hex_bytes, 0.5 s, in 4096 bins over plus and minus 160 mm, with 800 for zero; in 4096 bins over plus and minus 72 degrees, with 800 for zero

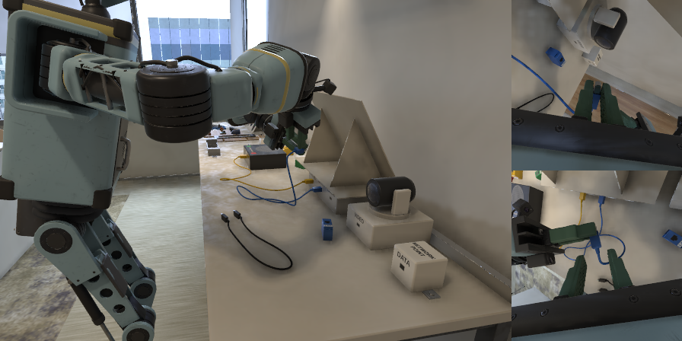R 102 180 804, 7 82 56, 60 41 -68, 32. L 124 217 855, 58 40 -71, 32 -91 -25, 12. Base. Camera 417, 0 31 95, 100 1 0

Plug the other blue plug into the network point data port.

83A8098C080881E7F5B5B800800800800800800FFF800800800
